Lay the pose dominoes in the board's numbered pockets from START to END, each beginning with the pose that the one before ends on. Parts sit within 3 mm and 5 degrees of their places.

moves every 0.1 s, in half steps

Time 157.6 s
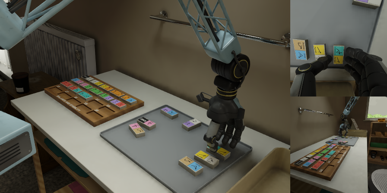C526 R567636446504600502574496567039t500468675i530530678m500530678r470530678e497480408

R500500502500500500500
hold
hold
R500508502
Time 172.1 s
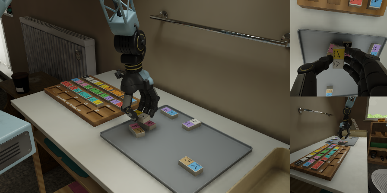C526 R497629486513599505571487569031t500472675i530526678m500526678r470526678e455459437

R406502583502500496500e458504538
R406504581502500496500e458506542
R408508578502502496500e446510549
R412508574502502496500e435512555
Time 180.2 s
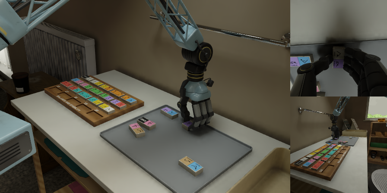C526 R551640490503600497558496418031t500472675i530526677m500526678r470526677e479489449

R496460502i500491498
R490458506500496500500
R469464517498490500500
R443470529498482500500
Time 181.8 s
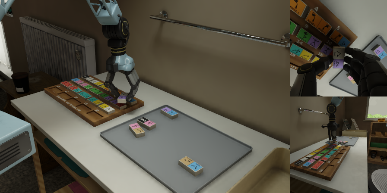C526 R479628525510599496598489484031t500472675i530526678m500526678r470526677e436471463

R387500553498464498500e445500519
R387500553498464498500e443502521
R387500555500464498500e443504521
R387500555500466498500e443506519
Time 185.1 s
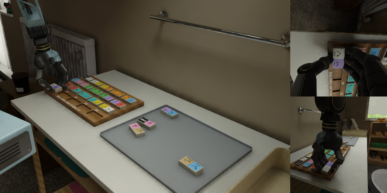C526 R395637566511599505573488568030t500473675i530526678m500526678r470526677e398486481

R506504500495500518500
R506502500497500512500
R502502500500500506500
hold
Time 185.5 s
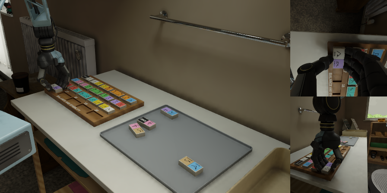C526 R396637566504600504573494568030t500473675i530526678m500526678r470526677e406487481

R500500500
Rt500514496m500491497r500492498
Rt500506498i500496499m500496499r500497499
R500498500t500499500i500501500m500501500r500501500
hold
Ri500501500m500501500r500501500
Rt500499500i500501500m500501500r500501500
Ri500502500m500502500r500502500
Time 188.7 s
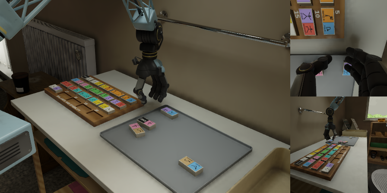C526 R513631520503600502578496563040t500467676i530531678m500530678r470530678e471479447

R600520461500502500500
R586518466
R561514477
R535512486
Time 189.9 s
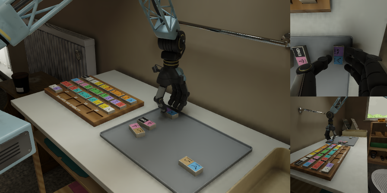C526 R531637513503600502579496562040t500467676i530531678m500531678r470531678e482486443

R500522500
R500522500
R500516500
R500508500
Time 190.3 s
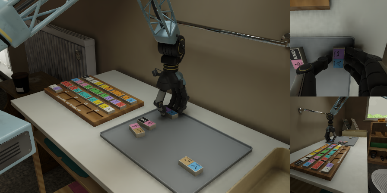C526 R531641513503600502579496562040t500467676i530531678m500531678r470531678e483489444

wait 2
Rt500502500i500499500m500499500
Rt500505500i500496500m500495500r500496500
Rt500505500i500495500
R500502500t500504500i500495500m500495500r500496500
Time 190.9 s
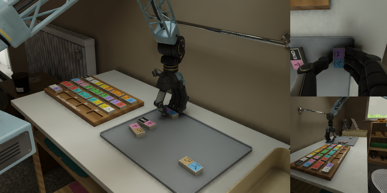C526 R531641513503600502579496562035t500470676i530529678m500528678r470529678e483489444

Rt500502499i500499500m500499500r500500501
Rt500510497i500497499m500496499r500497499
R500500498t500516495i500494498m500493498r500493498
R500484500t500517494i500493497m500491497
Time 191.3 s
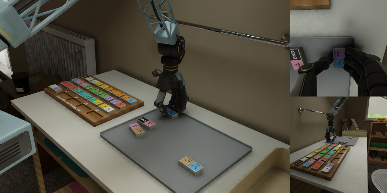C526 R531641513503600502579496562031t500473676i530527678m500527678r470527678e483489444

R500466500i500492498m500490497r500492498
R492456502t500515495
R484460505
R455468514500500498500t500514496
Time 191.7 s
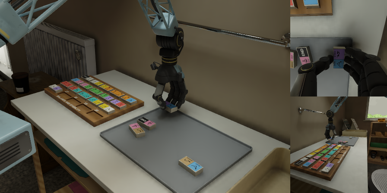C526 R529633513504600502579496562031t500473675i530527678m500527678r470527678e480484443

R425472524500498496500m500491498e455464512
R396478531500496496500
R382486534500498496500
R372494538500498496500t500513496i500493498r500493498
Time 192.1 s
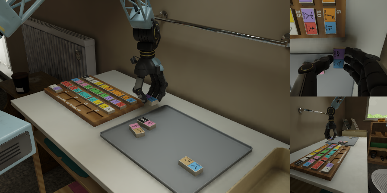C526 R506629521507600503577493563031t500473676i530527678m500527678r470527678e468476447

R370498540500498496500m500492498
R372500540500498496500t500512496r500494498
R372500538500496496500
R372498538500496496500
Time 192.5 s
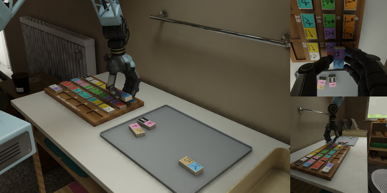C526 R478629529510599504576490565031t500473676i530527678m500527678r470527678e450471456

R372500538500498496500
R372500538502498496500e414492532
R372500540502496494500e414496530
R372500538
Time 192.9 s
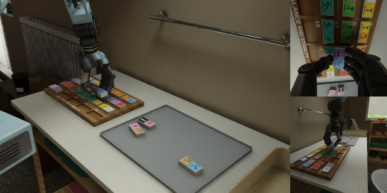C526 R450629538513599505574486566031t500473676i530527678m500527678r470527678e431469463

R372504538500498496500
R374506538502498494500
R374508538502496494500
R386510534
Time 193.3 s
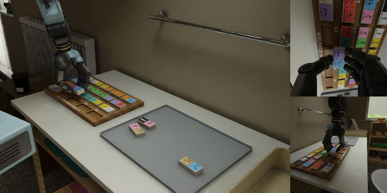C526 R423630546517598507572483567031t500473676i530527678m500527678r470527678e411471469

R407510527500498498500
R435508519502498498500
R459504512
R484504505
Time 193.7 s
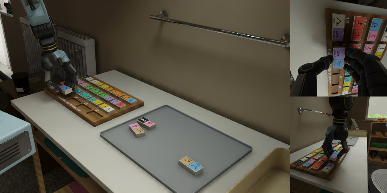C526 R410632550518598508571482568031t500473676i530527678m500527678r470527678e400474472

R494502502500500500500
hold
hold
R502500500
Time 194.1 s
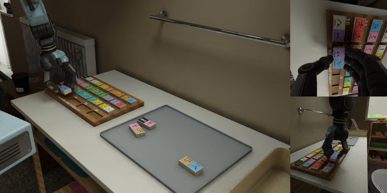C526 R410632550518598507571482568031t500473676i530527678m500527678r470527678e400474472

hold
hold
R500504500500502500500
R500508500
R500510500500502500500
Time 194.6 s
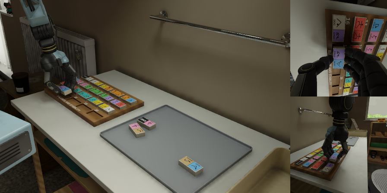C526 R410633550518598507572482567031t500473676i530527678m500527678r470527678e399475473

R500510500502502500500
R500510500502502500500
R500510500
R500510500
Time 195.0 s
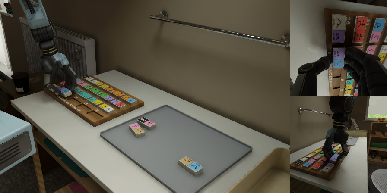C526 R410635550518598508573481566031t500473676i530527678m500527678r470527678e399476474

R496506502
R492504502500500502500
R496504502498500508500e538506504
R504506500495500516500e570508505
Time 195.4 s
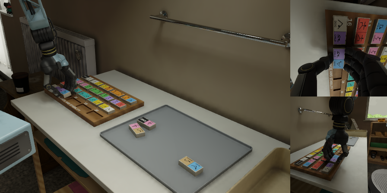C526 R409636551516598507573483566031t500473676i530527678m500527678r470527678e401477474

R508506502495500520500
R508506500495500518500t500513496m500491497
R506504500497500512500
hold
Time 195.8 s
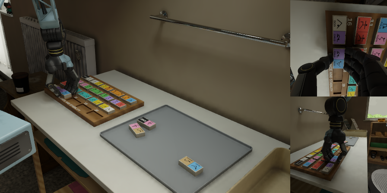C526 R410637551504600504574494567031t500473676i530526678m500527678r470527678e414479475

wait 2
Rt500507498i500496499m500495499r500496499
Rt500501500i500499500m500499500r500499500
R500500500t500499500i500501500m500501500r500501500
Ri500501500r500501500
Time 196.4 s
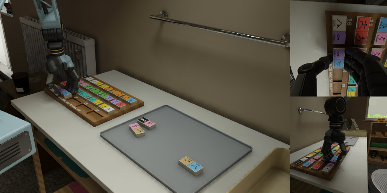C526 R410637551504600504574495567033t500471676i530527678m500528678r470528678e415479475

Rt500499500i500501500m500501500r500501500
Rt500499500i500501500m500501500r500501500
Rt500497500i500503500m500503500r500503500
Rt500497500i500502500m500502500r500502500
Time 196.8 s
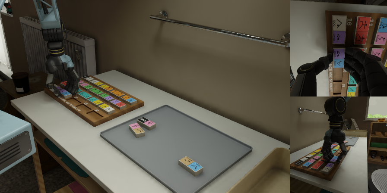C526 R410637551504600504575495566035t500471676i530529678m500529678r470530678e415479475

Rt500497500r500501500
Rt500497500r500499500
R500494500
R500482500
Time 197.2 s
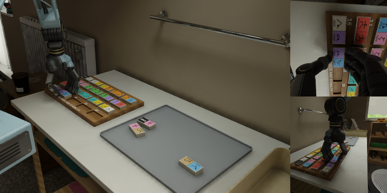C526 R410637551504600504575495566040t500468676i530530678m500531678r470530678e415479475

R504474496500498500500
R508474490500494500500
R525478475500482500500
R550480454500468500500
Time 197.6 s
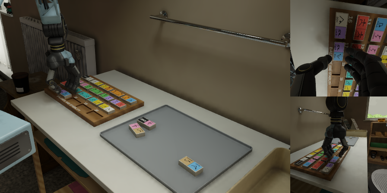C526 R414631547504600504568494573040t500467676i530530678m500531678r470530678e417474471

R571484435500454502500
R582490424498446502500
R584494420498442502500
R584496420498444502500
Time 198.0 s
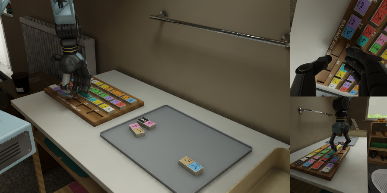C526 R431629531502600505533495594040t500467676i530530678m500531678r470530678e433468461

R584498422500444500500
R584500424500446500500e587490440
R580500426498446500500
R580500426498448502500
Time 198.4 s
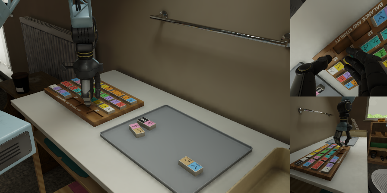C526 R448629514500600505493495600040t500467676i530530678m500531678r470530678e451465448

R578500428498448502500
R578500428498448500500
R578500430498448500500
R576500430498450500500
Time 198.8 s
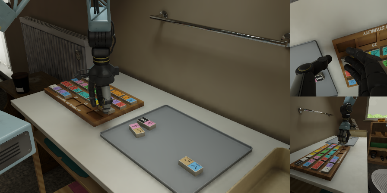C526 R465629499498600504456496590040t500467676i530530678m500531678r470530678e467464433

R576500430500450500500
R576502430500448500500e568512419
R576500430498448500500
R580500428498448500500
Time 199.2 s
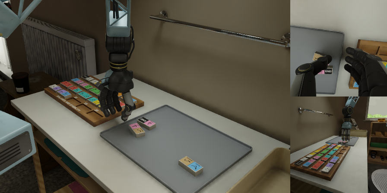C526 R482629484497600502425496566040t500467676i530530678m500531678r470530678e480466416

R578500426500448500500
R580500424500446500500
R584500420500442500500
R588500420500440500500
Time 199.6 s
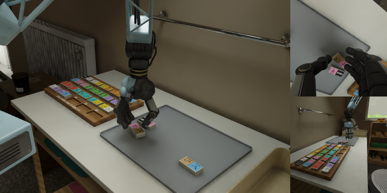C526 R499629467497600501405496530040t500467676i530530678m500531678r470530678e491469397

R590500418500440500500e543528398
R592502416498438498500e537532398
R592506412498438498500
R594510413500436500500
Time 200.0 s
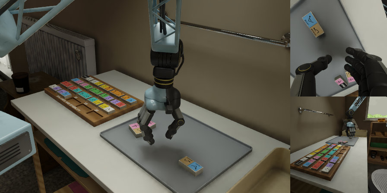C526 R519630448497600499401497484040t500467676i530530678m500531678r470530678e499476374

R594516413500436500500
R588520416500440498500
R576518430500448498500e518540429
R557516447500460498500e515534445
